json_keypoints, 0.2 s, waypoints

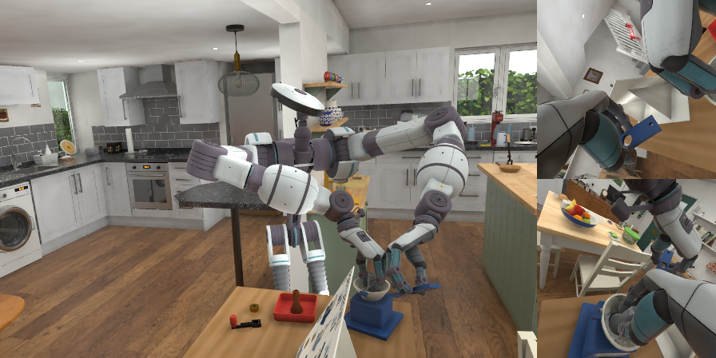R 720 23 128, 6 -1 -100, 94 34 5, 14, tips 21 41 153, 34 76 155, 9 74 154. L 912 44 208, 62 -13 -77, -16 95 -28, 31, tips 22 -33 153, 34 -84 154, 9 -84 155. Base. Camera 1728 -460 691, -96 18 -20, 19 98 -5
{"right": {"points": [713.0, 24.5, 247.8, 703.8, 17.0, 127.2, 735.6, 28.4, 128.8], "thumb": [20.8, 40.8, 153.1], "index": [34.3, 76.0, 155.2], "middle": [9.1, 74.1, 154.4]}, "left": {"points": [837.3, 58.9, 300.3, 908.2, 67.9, 200.6, 916.3, 19.9, 215.0], "thumb": [21.7, -33.1, 152.9], "index": [33.6, -84.2, 154.5], "middle": [9.0, -84.3, 154.9]}, "base": [0.0, 0.0, 0.000]}

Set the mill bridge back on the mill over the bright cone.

{"right": {"points": [712.9, 24.4, 247.1, 703.2, 16.7, 126.5, 735.8, 28.4, 128.2], "thumb": [20.8, 39.8, 153.1], "index": [33.3, 76.0, 155.2], "middle": [9.1, 75.1, 154.4]}, "left": {"points": [837.0, 58.8, 301.5, 909.2, 60.8, 203.9, 914.9, 26.7, 214.1], "thumb": [21.7, -49.1, 149.9], "index": [32.5, -75.9, 152.5], "middle": [9.0, -76.3, 151.9]}, "base": [0.1, 0.0, 0.000]}
